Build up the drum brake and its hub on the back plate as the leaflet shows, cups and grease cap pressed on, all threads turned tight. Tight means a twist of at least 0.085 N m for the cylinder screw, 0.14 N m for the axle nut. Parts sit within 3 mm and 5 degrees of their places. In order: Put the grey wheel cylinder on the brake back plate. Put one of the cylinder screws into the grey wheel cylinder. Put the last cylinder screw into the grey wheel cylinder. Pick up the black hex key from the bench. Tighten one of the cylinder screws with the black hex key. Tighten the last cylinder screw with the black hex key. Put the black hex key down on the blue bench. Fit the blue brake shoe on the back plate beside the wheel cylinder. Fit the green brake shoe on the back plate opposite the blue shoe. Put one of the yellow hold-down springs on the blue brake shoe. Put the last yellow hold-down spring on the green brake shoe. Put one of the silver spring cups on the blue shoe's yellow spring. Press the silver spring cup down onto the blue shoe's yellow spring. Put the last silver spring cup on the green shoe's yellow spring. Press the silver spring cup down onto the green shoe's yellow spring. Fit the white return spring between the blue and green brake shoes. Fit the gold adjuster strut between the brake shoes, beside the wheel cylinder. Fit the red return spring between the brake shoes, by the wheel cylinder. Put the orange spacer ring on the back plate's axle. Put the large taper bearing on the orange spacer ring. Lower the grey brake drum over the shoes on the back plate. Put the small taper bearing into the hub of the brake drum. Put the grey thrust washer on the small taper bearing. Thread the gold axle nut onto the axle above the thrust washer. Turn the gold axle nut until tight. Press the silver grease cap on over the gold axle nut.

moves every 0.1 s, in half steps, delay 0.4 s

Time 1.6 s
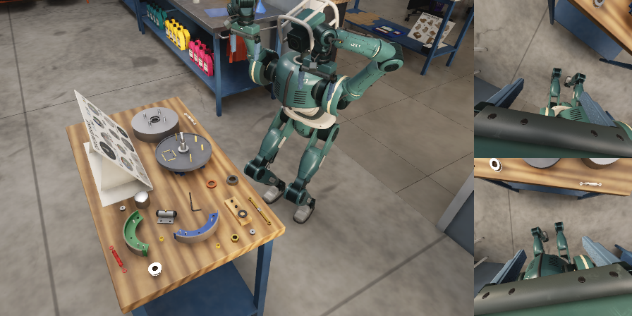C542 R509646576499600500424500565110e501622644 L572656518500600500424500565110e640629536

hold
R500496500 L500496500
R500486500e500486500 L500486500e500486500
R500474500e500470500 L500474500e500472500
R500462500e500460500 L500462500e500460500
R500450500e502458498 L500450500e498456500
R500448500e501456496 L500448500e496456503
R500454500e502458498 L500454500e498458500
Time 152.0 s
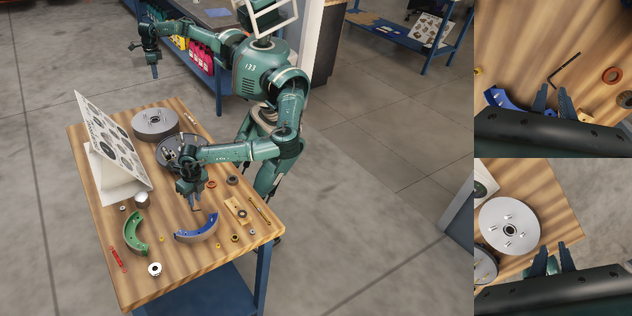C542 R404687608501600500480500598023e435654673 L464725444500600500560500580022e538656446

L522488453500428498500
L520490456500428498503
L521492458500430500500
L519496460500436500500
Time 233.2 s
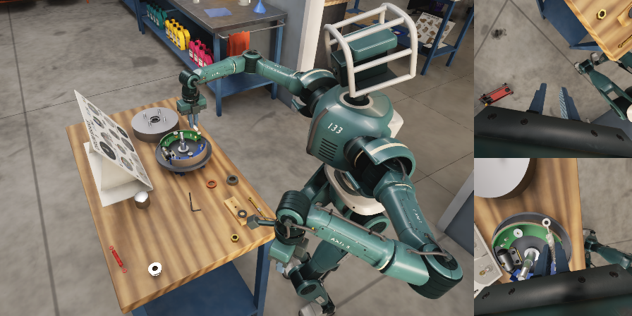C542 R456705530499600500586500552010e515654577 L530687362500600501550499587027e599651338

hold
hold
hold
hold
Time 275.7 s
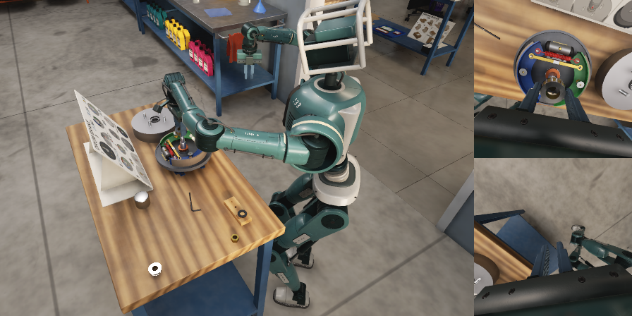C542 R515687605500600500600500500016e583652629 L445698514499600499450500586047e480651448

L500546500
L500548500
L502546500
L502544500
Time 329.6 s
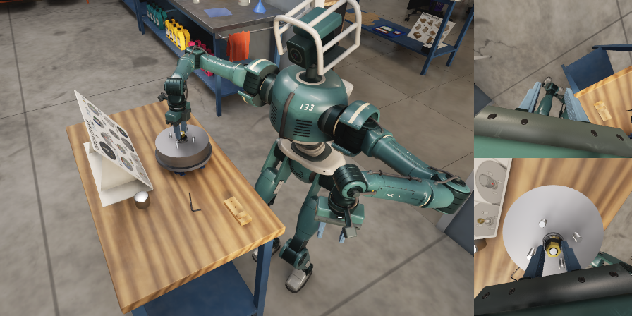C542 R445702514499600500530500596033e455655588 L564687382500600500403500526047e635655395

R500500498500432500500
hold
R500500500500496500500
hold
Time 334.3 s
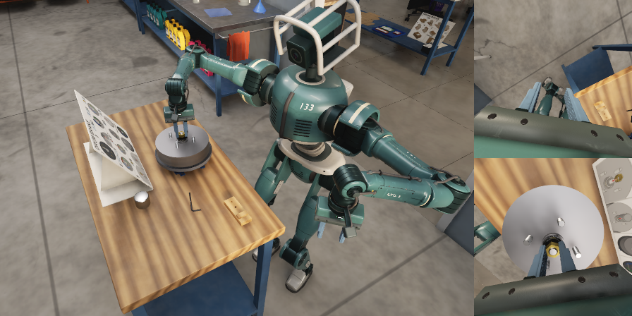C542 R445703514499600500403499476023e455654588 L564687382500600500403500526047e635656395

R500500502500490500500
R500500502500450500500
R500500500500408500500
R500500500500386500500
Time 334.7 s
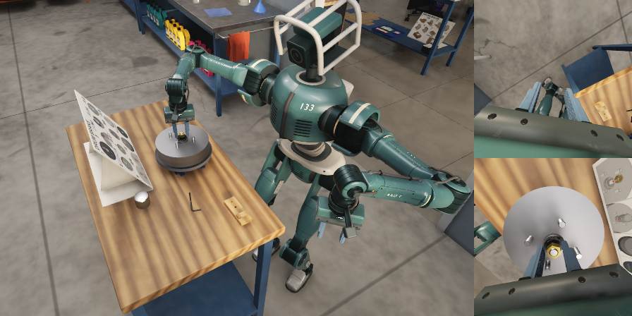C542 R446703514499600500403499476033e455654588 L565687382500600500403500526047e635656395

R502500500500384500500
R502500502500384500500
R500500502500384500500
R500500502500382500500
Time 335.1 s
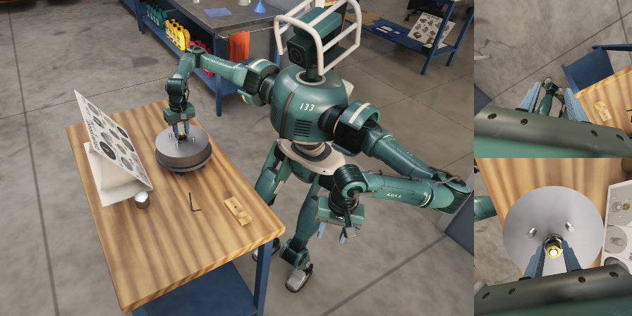C542 R446703514499600499424499435033e455654588 L565687382500600500403500526047e635656395

R500500502500382500500
R500500502500384500500e504492501
R498500500500382500500
R498498500498382500500
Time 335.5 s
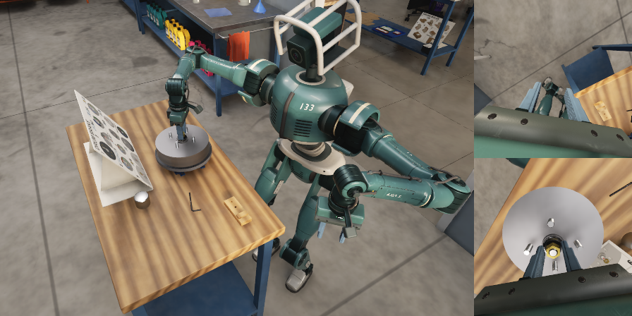C542 R446703514499600500500500400033e455655588 L565687382500600500403500526047e635656395

R498500502500382500500
R498500500500382500500
R500500500500384500500
R498500500500384500500
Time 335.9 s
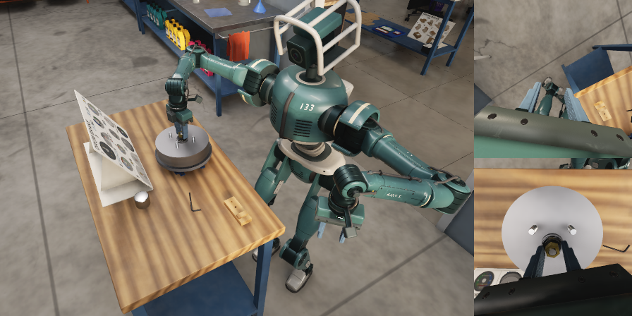C542 R446703514500600500577500436033e456654589 L565687382500600500403500526047e635656395

R498500500500382500500
R498500498500380500500
R500500498500384500500
R500500498500382500500e499496496
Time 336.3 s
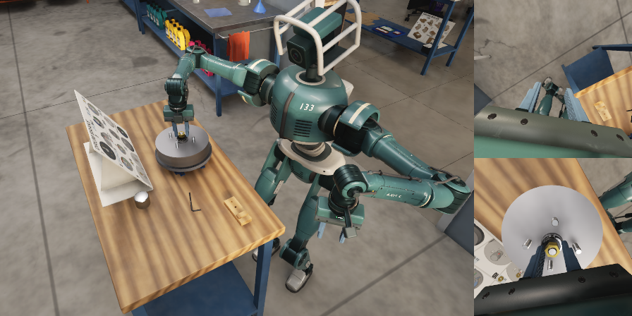C542 R446703514500600500599500517033e455655589 L565687382500600500403500526047e635656395

R500500500500382500500
R498500498500384500500
R500502500500382500500
R500500498500382500500
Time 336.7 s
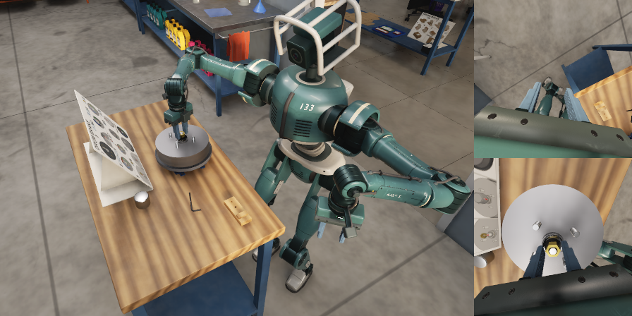C542 R445703514500600500550500587033e455655588 L565687382500600500403500526047e635656395

R502500500500390500500e502496500
R500500500500432500500
hold
hold
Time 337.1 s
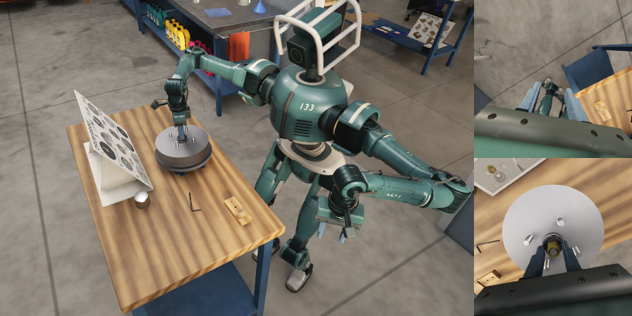C542 R445703514499600500465500594033e455655588 L564687382500600500403500526047e635655395

hold
R500500498500500500467
hold
hold
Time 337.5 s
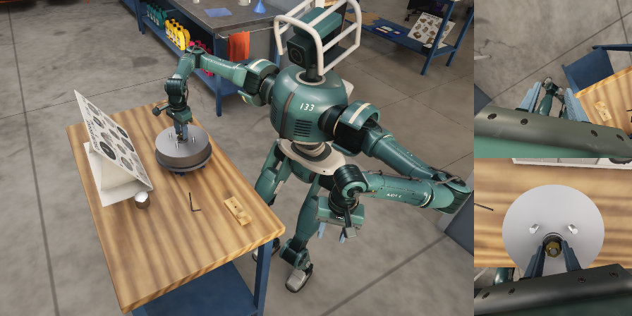C542 R445703514499600500431499572033e455654588 L565687382500600500403500526047e635656395

hold
hold
hold
hold
hold
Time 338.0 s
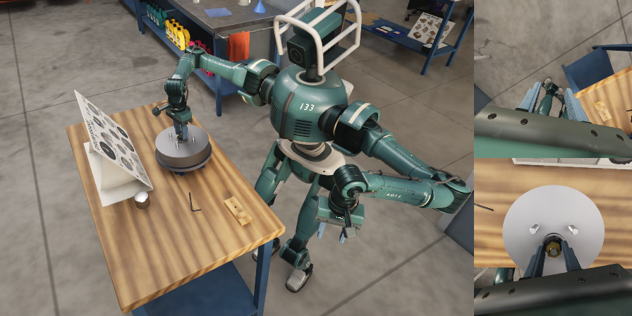C542 R445703514499600500430499572033e455654588 L565687382500600500403500526047e635656395

R502500500500526500500
R502500500500572500500
R502500502500606500500
R502500502500618500500
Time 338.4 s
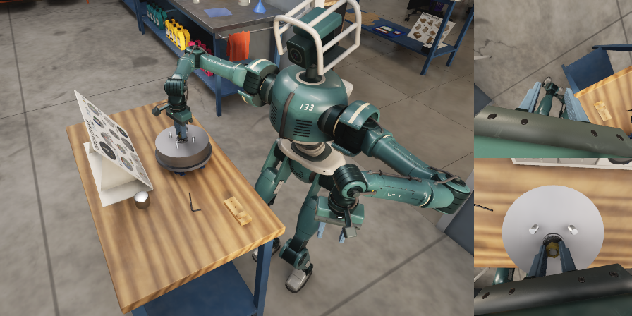C542 R445703514499600500431499572023e455654588 L564687382500600500403500526047e635656395

R502500502500618500500
R502500502500620500500e502496500
R502500502500616500500
R504500499500616500500
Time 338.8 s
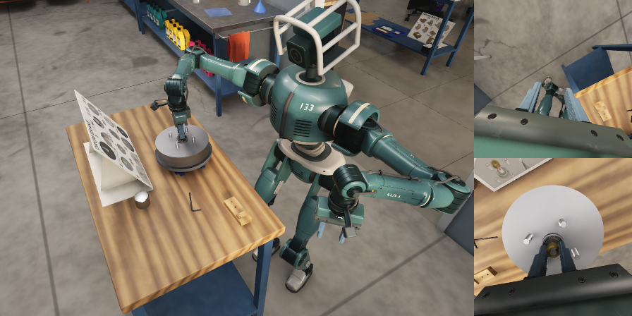C542 R445703514499600500479499598023e455655588 L564687382500600500403500526047e635656395

R504500499500618500500
R504500499500618500500
R504500499500616500500
R504500499500618500500
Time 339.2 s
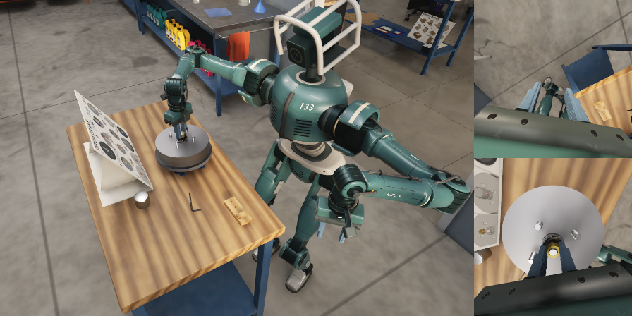C542 R445703514500600500562500579023e455654588 L564687382500600500403500526047e635655395

R504500499500620500500e502496500
R504500497500618500500
R504500497500618500500
R504500497500618500500
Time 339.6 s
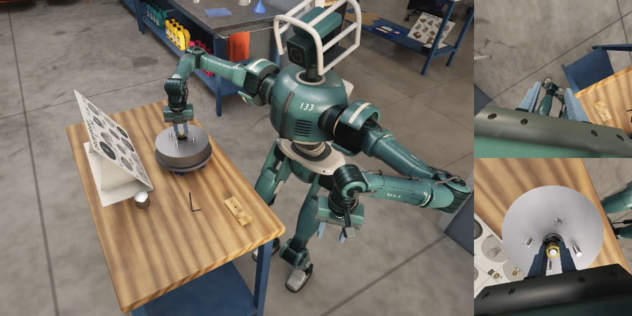C542 R445703515500600500600500504023e455655589 L564687382500600500403500526047e635655395

R504500497500618500500
R502500498500618500500
R502500498500618500500e502494498
R502500498500618500500
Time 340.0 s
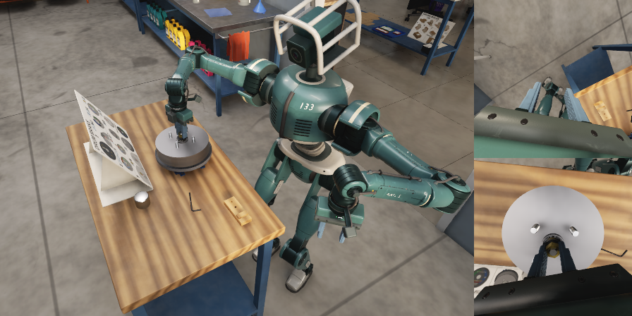C542 R445703514500600500567500425023e456655589 L564687382500600500403500526047e635655395

R502500498500616500500
R502500498500616500500
R500500498500616500500
R500500498500616500500
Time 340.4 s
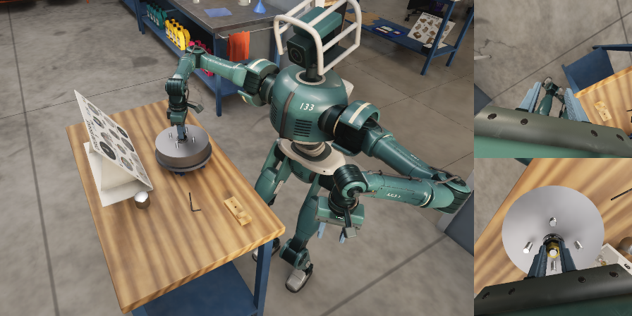C542 R446703514499600499485499401023e456654589 L565687382500600500403500526047e635655395

R500500498500590500500
R502500500500546500500
hold
hold
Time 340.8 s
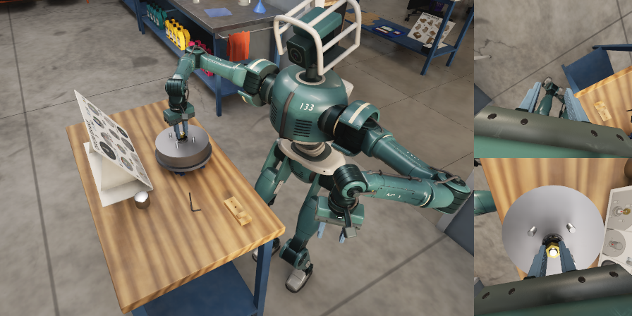C542 R445703514499600500415499447023e455654588 L564687382500600500403500526047e635655395

R502500500500500500510
hold
hold
R500500500500498500500
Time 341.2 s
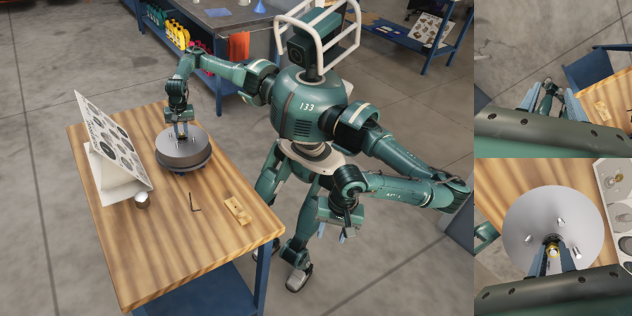C542 R445703514499600500403499476023e455655588 L564687382500600500403500526047e635655395

R500500500500490500500
R500500500500452500500e502494502
R500500500500408500500
R500498500500388500500
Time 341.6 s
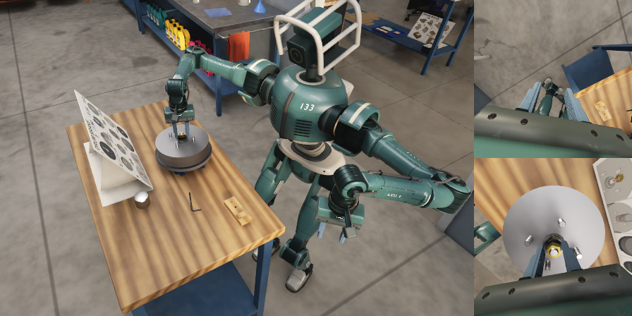C542 R446703514499600500403499476033e455655588 L565687382500600500403500526047e635655395

R500500502500384500500
R500500502500382500500
R500500502500380500500
R500500502500382500500
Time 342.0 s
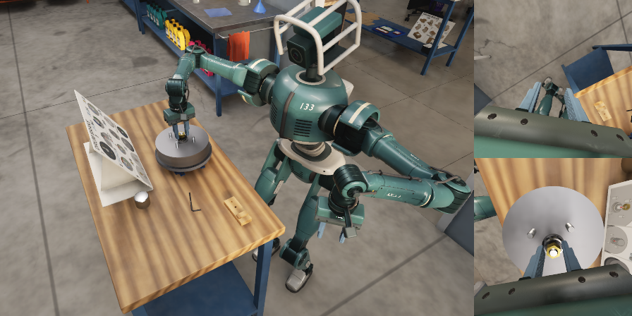C542 R446703514499600500423499436033e455654588 L565687382500600500403500526047e635655395

R500500502500382500500
R500500502500384500500e502496500
R500500500500384500500
R498500500498382500500
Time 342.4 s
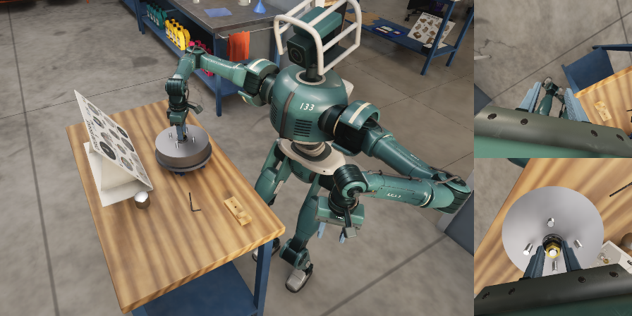C542 R446703514500600500500500400033e455655588 L565687382500600500403500526047e635655395

R498502502500384500500
R498500500500382500500
R500500500500382500500
R498500500500382500500e502496498
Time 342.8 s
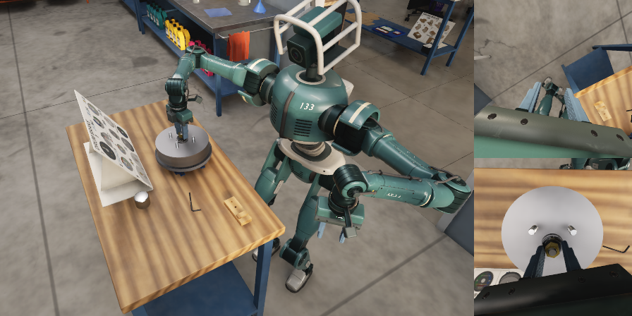C542 R446703514500600500577500436033e455654589 L565687382500600500403500526047e635655395

R498500500500382500500
R498498498500384500500
R500500498500384500500
R500500498500382500500
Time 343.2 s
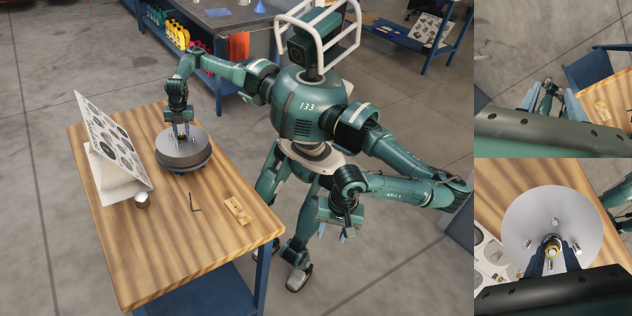C542 R445703515500600500598500518033e455655589 L565687382500600500403500526047e635655395

R500500500500380500500
R500500500500382500500e502496498
R500500498500382500500
R500500498500382500500
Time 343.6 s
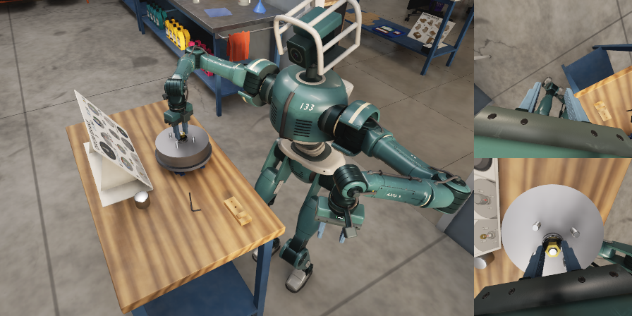C542 R445703514499600500551500586033e455655588 L565687382500600500403500526047e635655395

R500500500500390500500
R500500500500430500500
R500500500500474500500
hold
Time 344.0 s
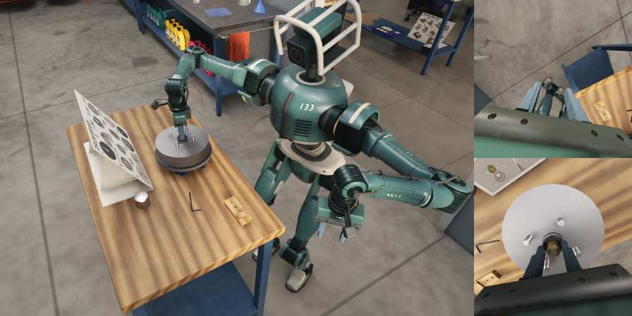C542 R445703514499600500466499594033e455654588 L565687382500600500403500526047e635655395

hold
R500500500500500500467
hold
hold
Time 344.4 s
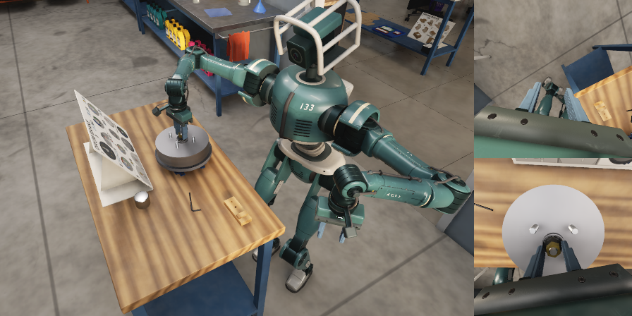C542 R445703514499600500430499572033e455655588 L565687382500600500403500526047e635655395

hold
R502500500500508500500
R500500500500550500500
R500500500500592500500
R500500500500614500500e502494500
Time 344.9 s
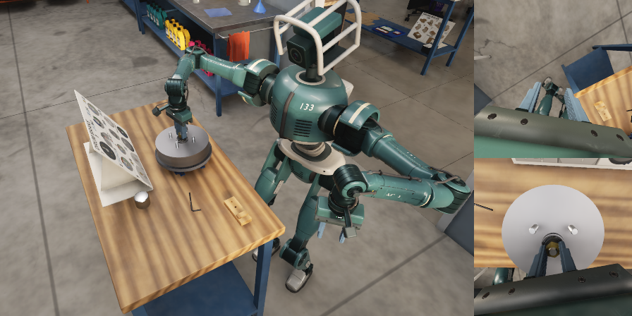C542 R445703514499600500430499572023e455655588 L564687382500600500403500526047e635655395

R500500500500616500500
R502500502500618500500
R502500502500618500500
R502500502500616500500
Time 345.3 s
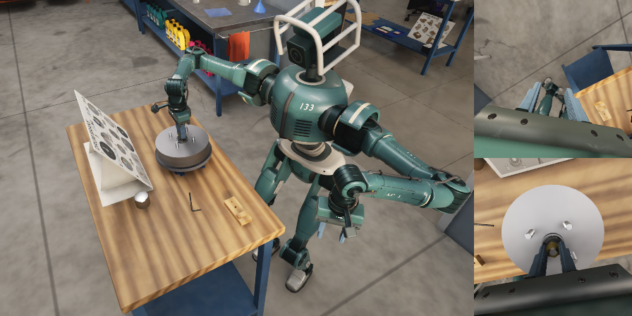C542 R445703514499600500460499592023e455655588 L565687382500600500403500526047e635655395

R502500502500618500500
R502500500500618500500
R504500499500618500500e502496502
R504500499500618500500
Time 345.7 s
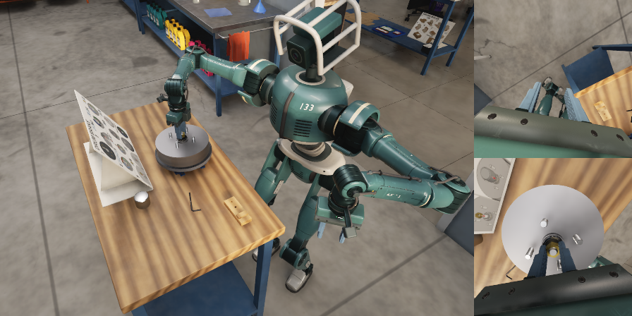C542 R445703514499600501543500590023e455655588 L564687382500600500403500526047e635656395

R504500499500616500500
R504500499500618500500
R504500499500616500500
R504500499500616500500
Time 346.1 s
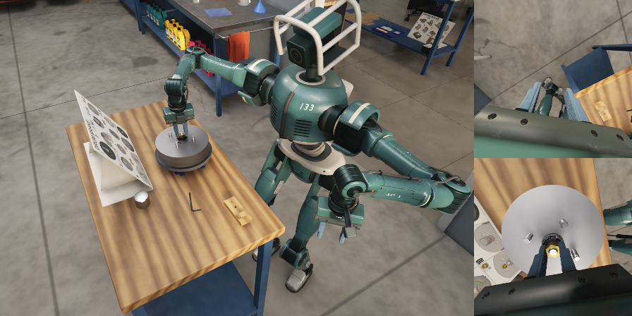C542 R445703514500600500597500524023e455655588 L564687382500600500403500526047e635656395

R504500497500618500500
R504500497500618500500e502494502
R504500497500616500500
R504500497500616500500
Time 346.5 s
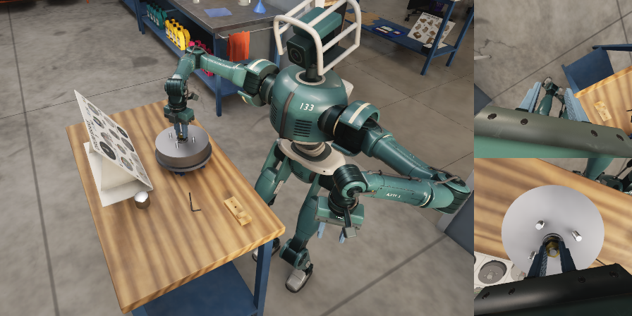C542 R445703514500600500581500442023e455655589 L564687382500600500403500526047e635656395

R502500498500616500500
R502500498500618500500
R502500498500616500500
R502500498500616500500
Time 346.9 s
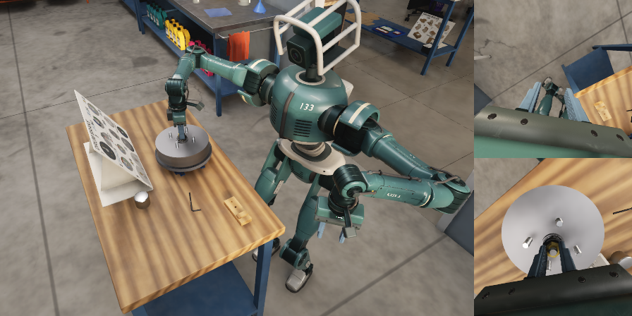C542 R445703514499600500507500400023e456654589 L564687382500600500403500526047e635656395

R502500498500608500500e502490498
R502500498500568500500
R502500498500526500500
hold
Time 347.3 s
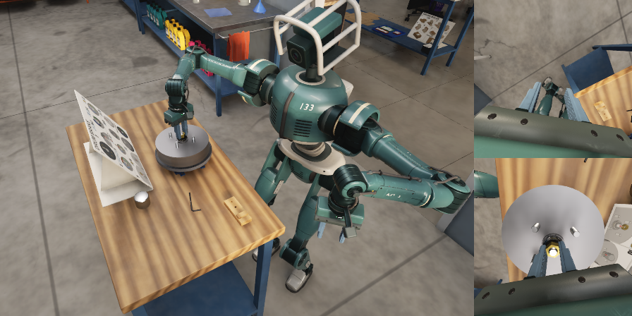C542 R445703514499600500428499431023e455655588 L564687382500600500403500526047e635656395

hold
R502500498500498500510
hold
hold
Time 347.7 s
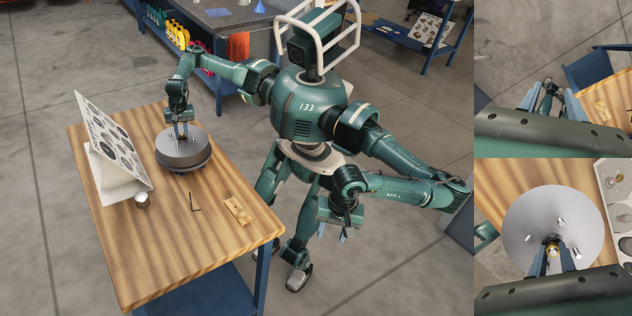C542 R445703514499600500403499476023e455654588 L564687382500600500403500526047e635656395

hold
R500500500500492500500
R500500500500452500500
R500500502500408500500
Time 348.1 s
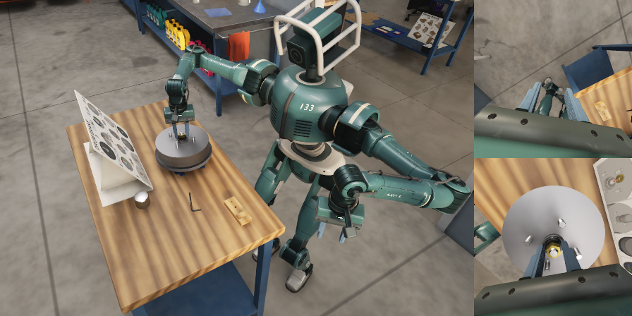C542 R446703514499600500403499476033e455653588 L565687382500600500403500526047e635656395

R500500502500388500500
R502500502500384500500
R502500502500384500500
R500500502500382500500
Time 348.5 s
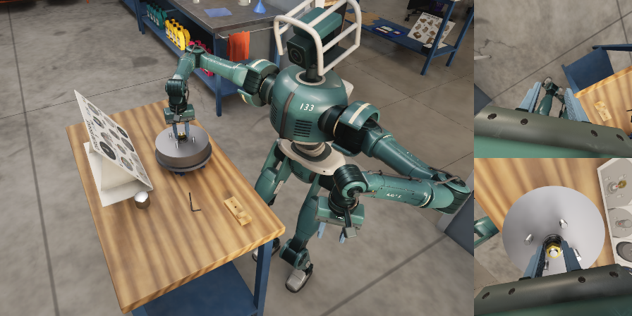C542 R446703514499600500408499461033e455654588 L565687382500600500403500526047e635656395

R500500502500382500500
R500500500500382500500
R500500500500382500500
R498500500498382500500e505494503
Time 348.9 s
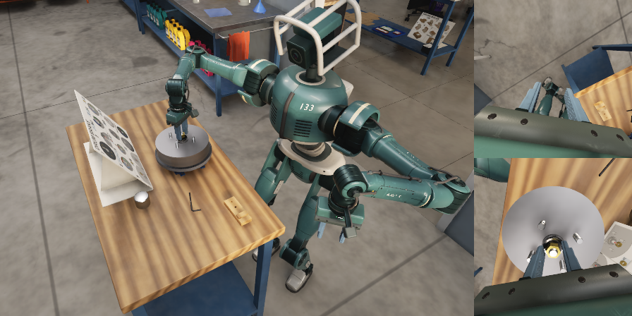C542 R446703514499600500467499405033e455654589 L565687382500600500403500526047e635656395

R498500502500382500500
R498498502500384500500
R498500500500384500500
R498502500500384500500
